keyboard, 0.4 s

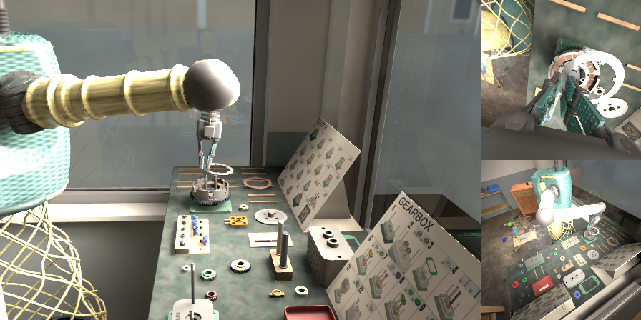R -106 490 1344, -10 98 -20, 99 12 9, 11. Base. Camera 640, 1 33 94, 100 -3 0

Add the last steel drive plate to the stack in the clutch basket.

> a18 f17 s24 j1 x2
